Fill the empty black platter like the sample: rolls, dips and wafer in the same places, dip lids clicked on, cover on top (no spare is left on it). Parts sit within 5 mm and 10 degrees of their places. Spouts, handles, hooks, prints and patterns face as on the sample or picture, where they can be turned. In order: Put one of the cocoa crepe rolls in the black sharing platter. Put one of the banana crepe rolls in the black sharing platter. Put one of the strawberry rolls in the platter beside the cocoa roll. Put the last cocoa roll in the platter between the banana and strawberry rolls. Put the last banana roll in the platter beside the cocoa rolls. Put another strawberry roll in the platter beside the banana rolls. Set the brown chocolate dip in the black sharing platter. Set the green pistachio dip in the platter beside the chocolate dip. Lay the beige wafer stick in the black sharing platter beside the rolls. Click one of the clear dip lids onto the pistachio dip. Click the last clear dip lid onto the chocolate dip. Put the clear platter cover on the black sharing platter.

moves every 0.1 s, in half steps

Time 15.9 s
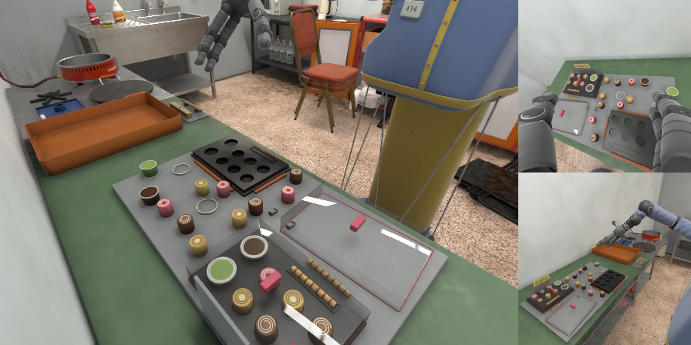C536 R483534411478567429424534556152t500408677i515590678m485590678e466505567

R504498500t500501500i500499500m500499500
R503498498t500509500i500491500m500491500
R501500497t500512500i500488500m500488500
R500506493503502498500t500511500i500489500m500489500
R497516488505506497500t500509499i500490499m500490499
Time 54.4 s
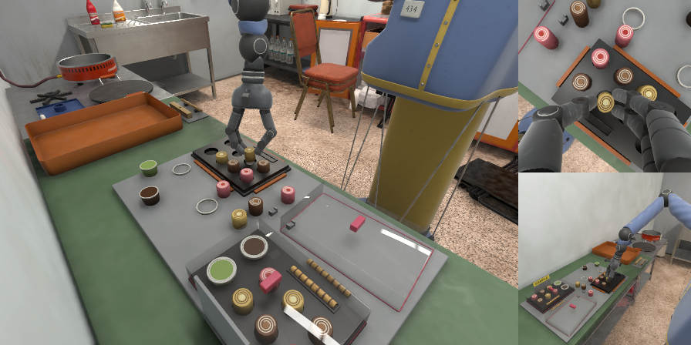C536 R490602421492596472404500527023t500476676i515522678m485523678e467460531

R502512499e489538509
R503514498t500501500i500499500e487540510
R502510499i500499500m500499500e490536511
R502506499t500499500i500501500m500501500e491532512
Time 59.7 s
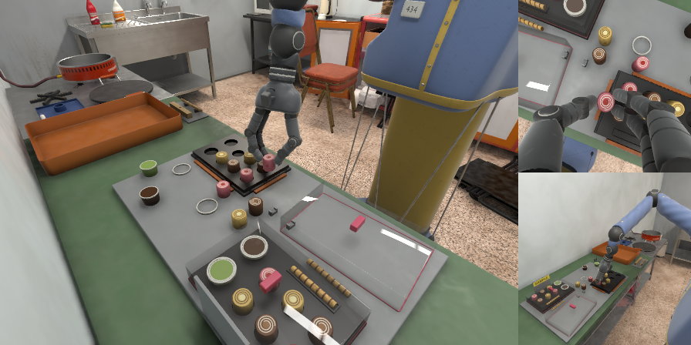C536 R501593400483595474418501557024t500476677i515523678m485522679e470460504

R448498576503574501500e499488522
R450498575501574502500e502486518
R449498578501574502500
R451500577503574501500
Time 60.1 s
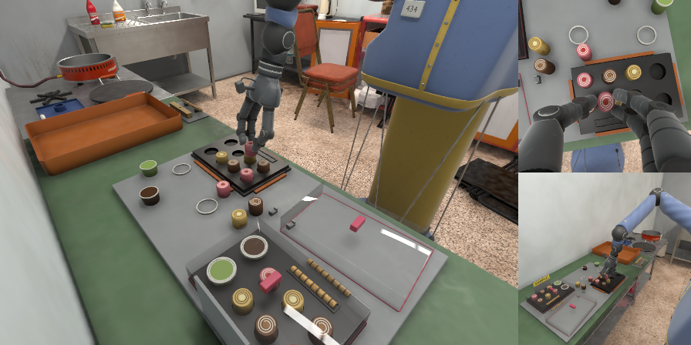C536 R490593418472595487460501592023t500477677i515523678m485522679e469458510

R451500573503572501500
R456510562504562502500e496504512
R468524548504546502500e494514501
R482530528503530501500e494520494
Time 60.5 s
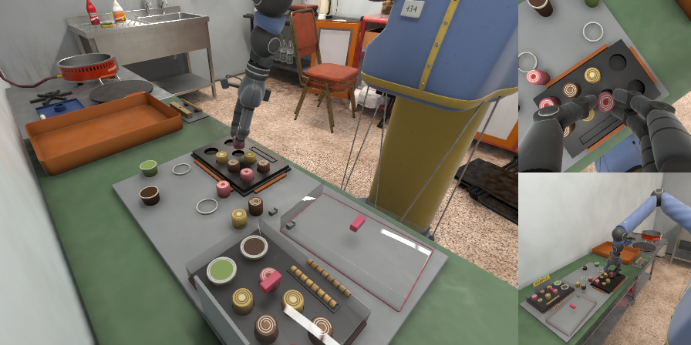C536 R481597430469595500499500600023t500477677i515523678m485522679e469459513

R493526511501514502500
R500516504501504502500
R503506501
hold
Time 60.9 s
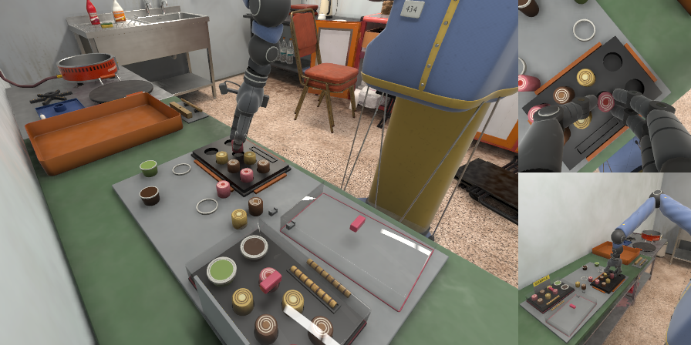C536 R480600431469595501503500600023t500477677i515523678m485522679e468461512

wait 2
R504498500500498500500
R504500500t500502499m500495498
R503504498500496500500
R503508498500496500500
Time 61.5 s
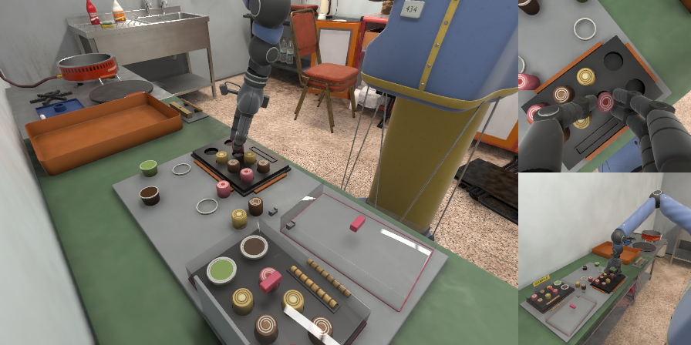C536 R481601431469595501502500600023t500476677i515523678m485521678e468462512

R504514500
R503516501m500497499
R502512499t500501500m500499500
R502508499t500499500i500501500m500501500
